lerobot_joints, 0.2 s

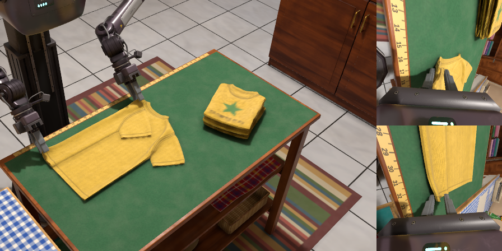R joints -45 42 -22 130 25 -39 -64, 331 -223 34, 67 0 -74, 74 0 67, 24. L joints -9 54 -69 127 55 -48 -62, 331 173 33, 67 1 -74, 74 1 67, 24. Torso joints 785. Base. Camera 1338 -623 1121, -49 53 -69, 69 72 6
{"right_j1.pos": -45.3, "right_j2.pos": 41.8, "right_j3.pos": -21.6, "right_j4.pos": 129.6, "right_j5.pos": 25.4, "right_j6.pos": -38.6, "right_j7.pos": -64.3, "right_grip.pos": 22, "left_j1.pos": -8.6, "left_j2.pos": 53.7, "left_j3.pos": -69.2, "left_j4.pos": 126.6, "left_j5.pos": 55.5, "left_j6.pos": -48.5, "left_j7.pos": -61.5, "left_grip.pos": 22, "t1.pos": 784.8, "forward.pos": 0.0, "left.pos": 0.0, "turn_left.pos": 0.0}

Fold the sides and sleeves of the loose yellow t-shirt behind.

{"right_j1.pos": -47.0, "right_j2.pos": 42.4, "right_j3.pos": -21.4, "right_j4.pos": 131.2, "right_j5.pos": 26.7, "right_j6.pos": -38.5, "right_j7.pos": -65.1, "right_grip.pos": 22, "left_j1.pos": -9.6, "left_j2.pos": 54.0, "left_j3.pos": -69.9, "left_j4.pos": 128.1, "left_j5.pos": 58.1, "left_j6.pos": -48.0, "left_j7.pos": -63.8, "left_grip.pos": 22, "t1.pos": 784.9, "forward.pos": 0.0, "left.pos": 0.0, "turn_left.pos": 0.0}
